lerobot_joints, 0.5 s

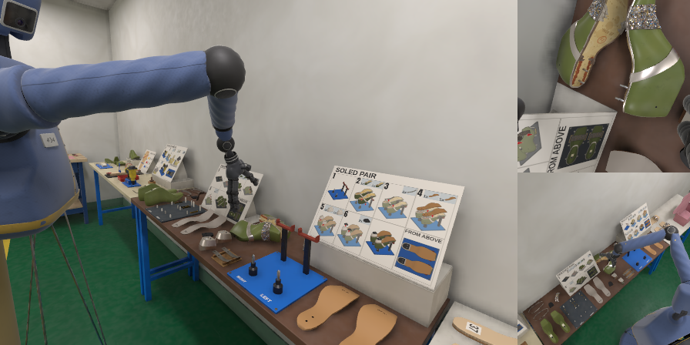R joints 103 16 -109 100 -62 -13 -40, 836 98 207, 40 15 -91, -75 -53 -41, 152, tips 0 -92 177, 15 90 178, -15 90 178. Torso joints 743. Base. Camera 464 -1004 537, 36 91 -19, 93 -37 3
{"j1.pos": 103.0, "j2.pos": 15.8, "j3.pos": -109.0, "j4.pos": 100.5, "j5.pos": -61.7, "j6.pos": -13.2, "j7.pos": -40.2, "grip.pos": 100, "thumb_x.pos": 0.0, "thumb_y.pos": -91.8, "thumb_z.pos": 176.7, "index_x.pos": 15.2, "index_y.pos": 90.2, "index_z.pos": 178.2, "middle_x.pos": -15.2, "middle_y.pos": 90.2, "middle_z.pos": 178.2, "t1.pos": 743.0, "forward.pos": 0.0, "left.pos": 0.0, "turn_left.pos": 0.0}

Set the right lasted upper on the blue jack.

{"j1.pos": 101.2, "j2.pos": 15.4, "j3.pos": -109.9, "j4.pos": 93.8, "j5.pos": -65.6, "j6.pos": -1.6, "j7.pos": -45.9, "grip.pos": 80, "thumb_x.pos": 0.0, "thumb_y.pos": -73.7, "thumb_z.pos": 176.1, "index_x.pos": 15.2, "index_y.pos": 67.9, "index_z.pos": 177.6, "middle_x.pos": -15.2, "middle_y.pos": 68.9, "middle_z.pos": 177.6, "t1.pos": 743.0, "forward.pos": 0.0, "left.pos": 0.0, "turn_left.pos": 0.0}
